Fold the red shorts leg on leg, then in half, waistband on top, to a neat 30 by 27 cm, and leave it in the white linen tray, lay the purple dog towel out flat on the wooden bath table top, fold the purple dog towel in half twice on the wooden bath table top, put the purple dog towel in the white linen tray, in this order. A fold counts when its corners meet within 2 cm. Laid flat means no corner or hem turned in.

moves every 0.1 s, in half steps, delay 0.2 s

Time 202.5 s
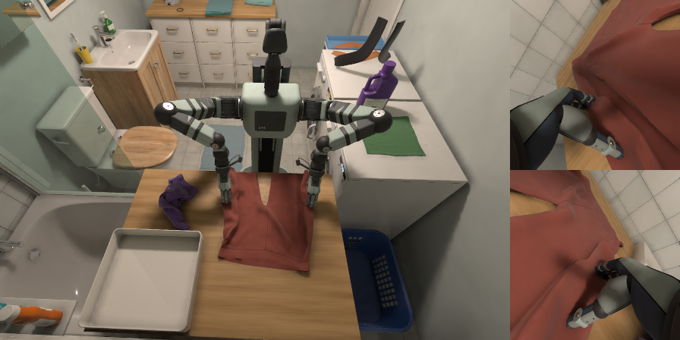C555 R470747393500600500511500401081t513489603i517589604m503590606r490590602e413660433 L564747388500600500513500599080t513511603i517412604m503410605r489410602e623663425

hold
hold
Rm499500500
hold
hold
Rm500500499
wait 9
R500492502 L500492502
R500484502 L500484502
R502476502 L498476502
R504472502 L494472504
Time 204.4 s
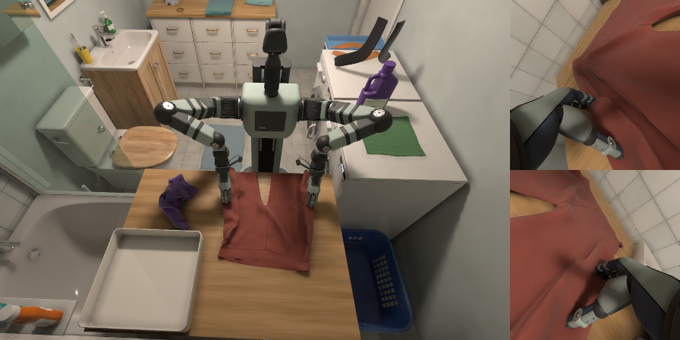C555 R470745393500600500511500401081t513489603i517589604m503590605r490590602e413659434 L564745388500600500513500599080t513511603i517412604m503410605r489410602e623662426

R510478500 L492478504
R516486501e513494487 L488486503
R526494501e525492475 L484494501
R536500498e543484466 L478500501e477494479
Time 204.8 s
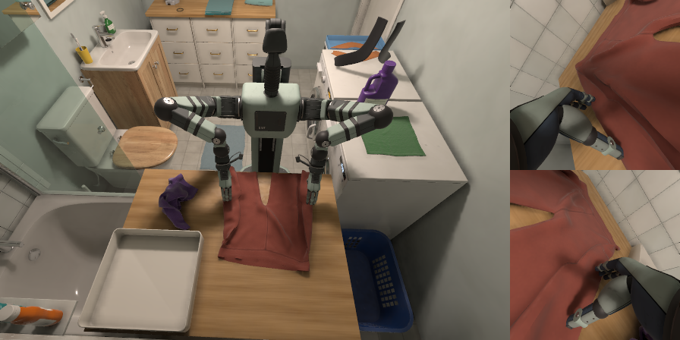C555 R472740393500600500511500401081t513489603i517589604m503590605r490590602e415656434 L562741389500600500513500599080t513511603i517412604m503410605r489410602e621658426

R540502498e548482464 L478502503e475498479
R538504500e545488466 L480502503
R526508501e531494475 L486508503
R514512501 L492514502
